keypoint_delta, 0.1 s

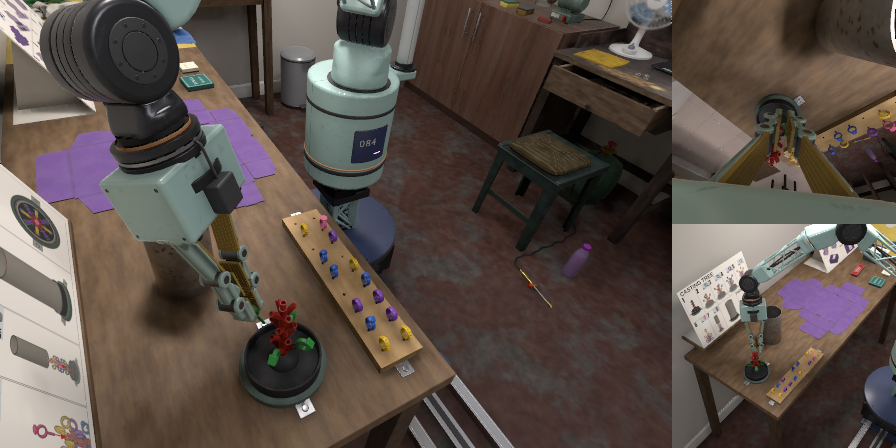R -88 467 341, 29 95 -7, 29 -2 96, 9. Base. Camera 579, 6 67 74, 100 -8 0

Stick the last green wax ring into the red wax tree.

R500510487512495504506496488 B500500500
